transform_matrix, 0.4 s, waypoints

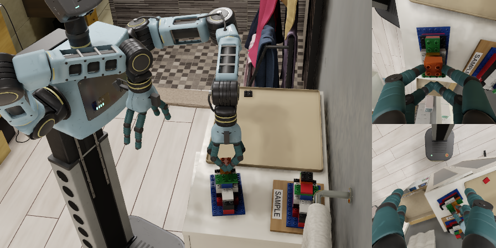R 338 -85 285, 0 0 -100, 0 100 0, 112, tips 19 -66 131, 19 66 131, -19 66 131, -19 -66 131. L 508 31 125, 11 -22 -97, 85 53 -2, 24, tips 19 19 130, 19 -22 130, -19 -4 128, -19 5 128. Base. Camera 984 -759 1062, -47 61 -64, 83 55 -8
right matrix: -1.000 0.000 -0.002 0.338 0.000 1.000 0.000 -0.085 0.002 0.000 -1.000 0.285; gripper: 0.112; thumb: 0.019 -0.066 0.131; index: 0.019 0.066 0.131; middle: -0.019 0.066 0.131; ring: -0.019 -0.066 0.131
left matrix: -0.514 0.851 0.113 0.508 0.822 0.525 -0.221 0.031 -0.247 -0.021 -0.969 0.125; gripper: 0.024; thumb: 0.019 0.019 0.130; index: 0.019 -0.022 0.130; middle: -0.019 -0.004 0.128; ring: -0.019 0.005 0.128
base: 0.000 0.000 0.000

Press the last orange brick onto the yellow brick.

right matrix: -1.000 0.000 -0.001 0.338 0.000 1.000 0.000 -0.085 0.001 0.000 -1.000 0.285
left matrix: -0.537 0.836 0.111 0.509 0.805 0.547 -0.228 0.026 -0.251 -0.034 -0.967 0.117; gripper: 0.010; thumb: 0.019 -0.011 0.115; index: 0.018 0.025 0.097; middle: -0.019 0.030 0.097; ring: -0.019 -0.030 0.098
